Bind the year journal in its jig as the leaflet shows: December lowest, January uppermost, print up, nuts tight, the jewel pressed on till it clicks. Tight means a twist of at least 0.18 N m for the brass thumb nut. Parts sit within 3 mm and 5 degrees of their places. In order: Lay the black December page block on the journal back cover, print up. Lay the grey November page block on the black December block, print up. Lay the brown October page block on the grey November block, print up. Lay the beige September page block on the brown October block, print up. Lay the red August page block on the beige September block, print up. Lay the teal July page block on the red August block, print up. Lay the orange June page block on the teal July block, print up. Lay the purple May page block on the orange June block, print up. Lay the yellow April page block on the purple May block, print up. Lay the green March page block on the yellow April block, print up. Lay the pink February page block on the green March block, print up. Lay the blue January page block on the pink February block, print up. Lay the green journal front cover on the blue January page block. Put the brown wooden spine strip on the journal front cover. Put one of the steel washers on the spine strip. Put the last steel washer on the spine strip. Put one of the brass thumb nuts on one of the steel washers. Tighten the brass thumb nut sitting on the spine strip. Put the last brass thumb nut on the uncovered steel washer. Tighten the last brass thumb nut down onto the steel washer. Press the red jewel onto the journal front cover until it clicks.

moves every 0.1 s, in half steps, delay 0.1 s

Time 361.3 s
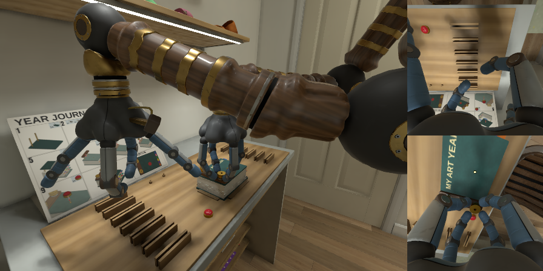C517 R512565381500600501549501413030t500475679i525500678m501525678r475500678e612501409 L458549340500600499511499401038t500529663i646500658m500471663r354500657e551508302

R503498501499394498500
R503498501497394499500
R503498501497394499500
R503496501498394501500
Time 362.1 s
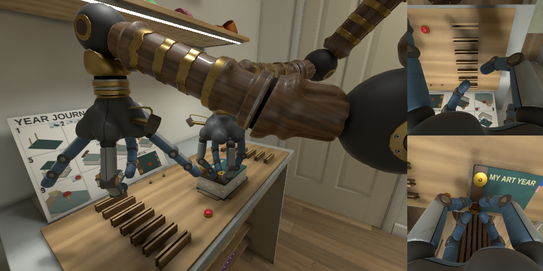C517 R512565381501600500596499527030t500475679i525500678m501525678r475500678e603487431 L458549340500600499511499401038t500529663i646500658m500471663r354500657e551508302

hold
R502498499500502500500t500504500i497500500m499497500r504500500e491490509
R503498501500504500500t500505500i496500500m499496500e487484514
Rt500505500r504500500e489484513
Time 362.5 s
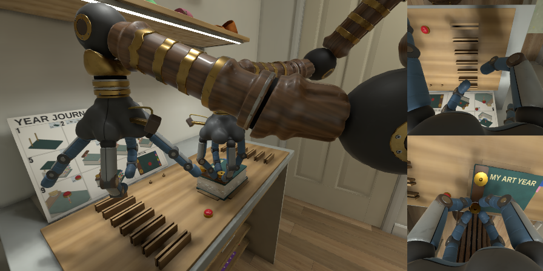C517 R512565381501600500596499527027t500477679i524500678m500524678r476500679e603486431 L458549340500600499511499401038t500529663i646500658m500471663r354500657e551508302

R503500501500502500500i496500500m500496500r505500500e489486513
R504500498500502500500t500499499i496500500m500496500e492492506
R502498499500504500500t500502499i500499500m501500500r501500500e496498502
R503500501500506500500t500507497i493500496m500494496r506500496
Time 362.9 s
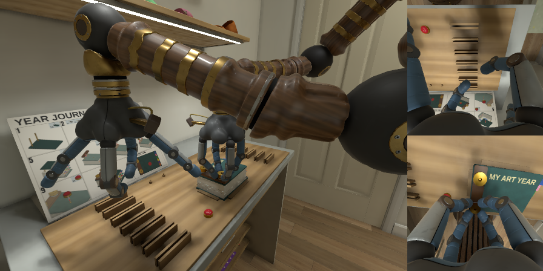C517 R512565381501600500597499525023t500478679i522500679m500521679r480500679e601483434 L458549340500600499511499401038t500529663i646500658m500471663r354500657e551508302

R503500501500510500500t500510495i488500493m500489493r511500493
R503500501500524500500t500510495i488500493r512500493
R502498499500544500500i488500493m500488494
R502498499501572502500t500510495i487500493r513499493
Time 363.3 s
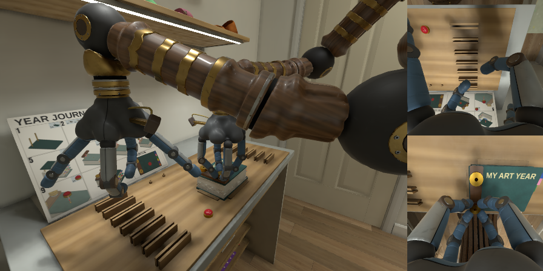C517 R512565381501600500599499511019t500481678i520500678m500520678r481500678e602485433 L458549340500600499511499401038t500529663i646500658m500471663r354500657e551508302

R502498499501598502500t500511494i485500492m500486492r514499492
R504498500500610500500t500511494m500484491r516499491
R504498498502612499500
R502498499502612499500i485499492
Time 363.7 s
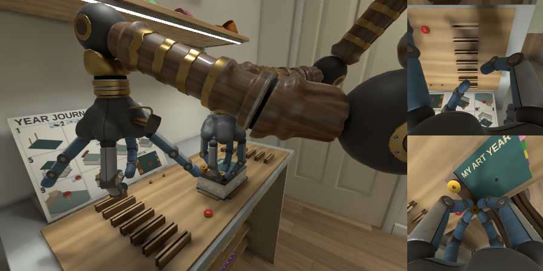C517 R512565381500600499581499441019t500481678i520501678m500520678r481500678e608493423 L458549340500600499511499401038t500529663i646500658m500471663r354500657e551508302

R502498499503612501500
R502498499503610501500
R502498499503608501500
R502498499500608500500
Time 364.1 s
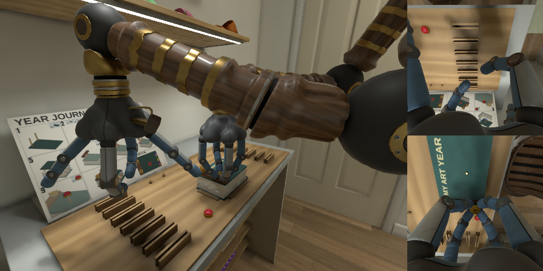C517 R512565381501600500509500400019t500481678i520501678m500520678r481500678e612500410 L458549340500600499511499401038t500529663i646500658m500471663r354500657e551508302

R502498499500606500500
R504498498503604501500
R502498499503602501500
R502498499500602500500
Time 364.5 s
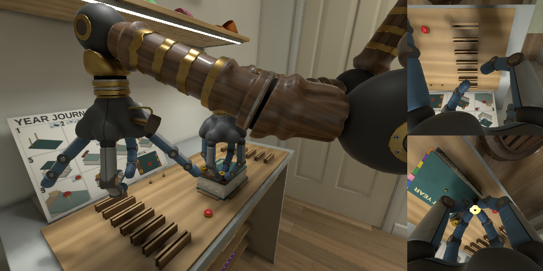C517 R512565381500600500434500425019t500481678i520501678m499519677r481500678e614504400 L458549340500600499511499401038t500529663i646500658m500471663r354500657e551508302

R502498499500602500500
R502498499501600502500e499502485
R502498499501598502500
R502498499500598500500
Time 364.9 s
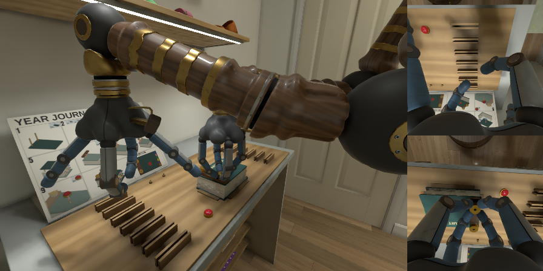C517 R512565381500600500400500492019t500481678i520501678m500519677r481500678e615505395 L458549340500600499511499401038t500529663i646500658m500471663r354500657e551508302

R502498499500598500500
R502498499501596502500
R502498499501596502500
R502498499500598500500
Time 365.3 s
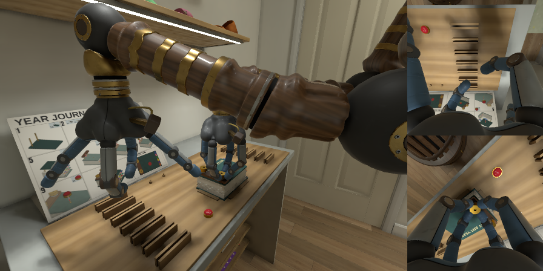C517 R512565381500600500421500561019t500481678i519501678m499519677r481500678e615506391 L458549340500600499511499401038t500529663i646500658m500471663r354500657e551508302

R502498499500598500500i485498491m501485492r516501491
R502498499500596500500
R502498499501596502500
R502498499501598502500
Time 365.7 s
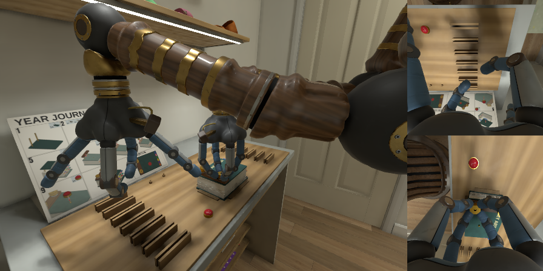C517 R512565381501600500484501599019t500481678i519500677m500519677r481500678e615507388 L458549340500600499511499401038t500529663i646500658m500471663r354500657e551508302

R503498501500596500500
R503498501500586500500
R502498499500578500500
R503498501501574502500
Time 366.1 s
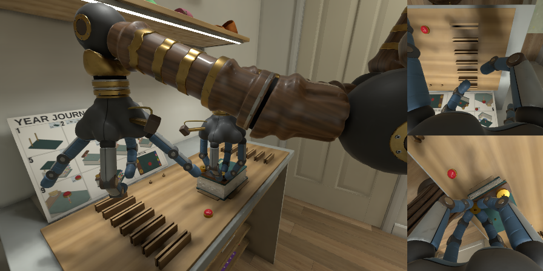C517 R512565381501600499550500586019t500481678i520500677m500519678r481500678e616507385 L458549340500600499511499401038t500529663i646500658m500471663r354500657e551508302

R503498501503580501500
R503498501502590499500
R503498501500574500500
R503498501500536500500i485498492r515499492
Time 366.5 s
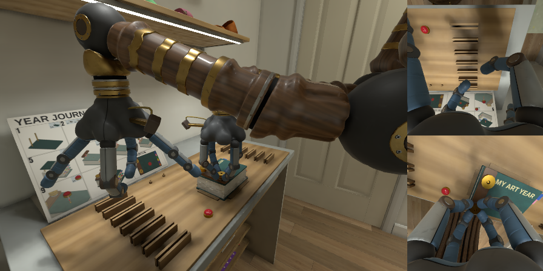C517 R512565381501600500591499541019t500481678i520500677m500519678r481500678e616507383 L458549340500600499511499401038t500529663i646500658m500471663r354500657e551508302

hold
hold
R503498501500498500500t500508496i488499494m500488494r512500494
R503498501500494500500t500503499i496500498m500496498r504500498
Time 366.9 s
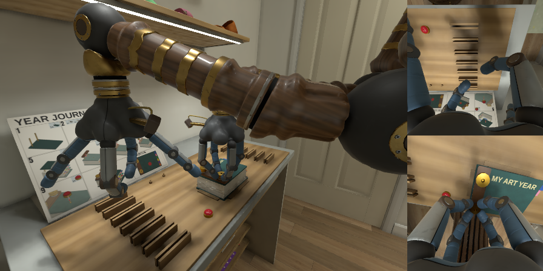C517 R512565381501600500595499533019t500481678i520500677m500519678r481500678e616507383 L458549340500600499511499401038t500529663i646500658m500471663r354500657e551508302

R503498501501488502500t500499500i501500500m500501500r499500500
R503498501501478502500t500499500i501500500m500501500r499500500
R504498500500450500500t500498500i502499500m501502500r499500500
R502498499500420500500t500498500i502499500m501502500r498501500
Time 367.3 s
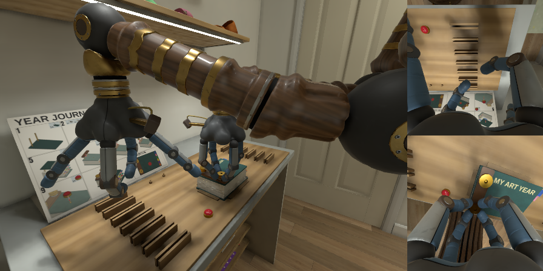C517 R512565381500600500589500546023t500479679i521501678m499521678r479499678e616507383 L458549340500600499511499401038t500529663i646500658m500471663r354500657e551508302

R502498499500406500500t500498499r498501499
R503498501500402500500
R503498501500402500500
R503498501499404498500t500499500i501500500m500501500r499500500e494496519
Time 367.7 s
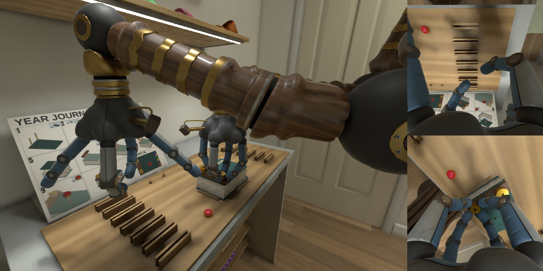C517 R512565381500600500537500593026t500477678i523500678m500523678r477500678e616507384 L458549340500600499511499401038t500529663i646500658m500471663r354500657e551508302

R503498501499404498500t500499501r498500501
R503500501498404501500t500499501i502500501m500502501
R504500498498404501500
R504498500500404500500
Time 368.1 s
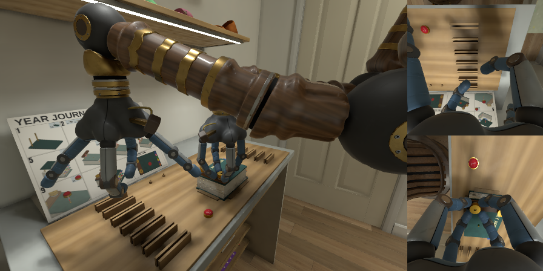C517 R512565381500600500465500594029t500475679i524500678m500524678r476500678e616507387 L458549340500600499511499401038t500529663i646500658m500471663r354500657e551508302

R503498501500402500500
R502498499500402500500
R502498499500404500500
R503498501500404500500e492494523
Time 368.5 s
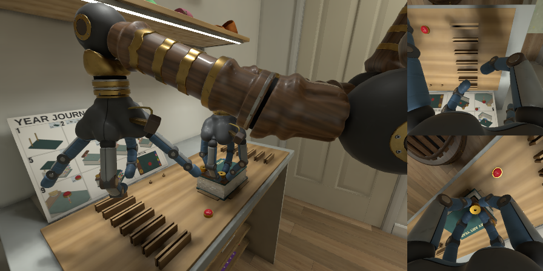C517 R512565380500600500411500545030t500475679i525500679m500525679r475500678e616507389 L458549340500600499511499401038t500529663i646500658m500471663r354500657e551508302

R503498501500404500500
R503498501500402500500
R502498499499400498500
R503498501499400498500
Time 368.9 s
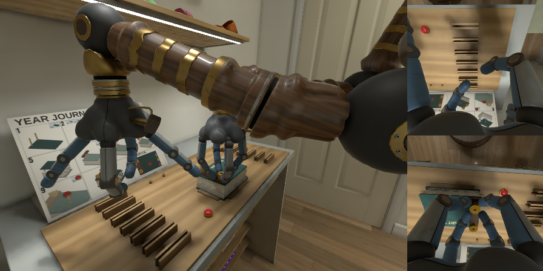C517 R512565380500600500404500472030t500475679i525500679m500525679r475500678e615506393 L458549340500600499511499401038t500529663i646500658m500471663r354500657e551508302

R503498501500400500500
R503498501500400500500
R503498501500398500500e491490534
R503498501498398501500
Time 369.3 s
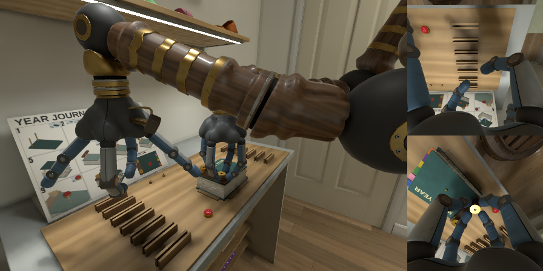C517 R512565381500600500450501413030t500475679i525500679m500525679r475500678e614505397 L458549340500600499511499401038t500529663i646500658m500471663r354500657e551508302

R503498501498396501500
R502498499500394500500
R504498498500394500500e483478550
R503498501500394500500
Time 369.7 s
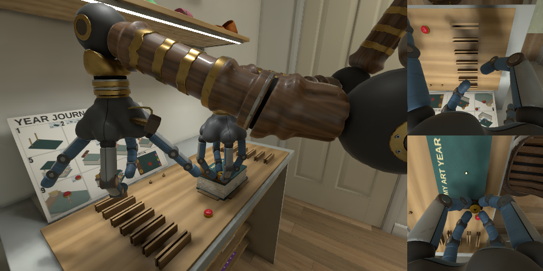C517 R512565380500600500528500404030t500475679i525500679m500525679r475500678e613502405 L458549340500600499511499401038t500529663i646500658m500471663r354500657e551508302

R503498501500394500500
R503498501499412498500
R503498501497452499500
hold
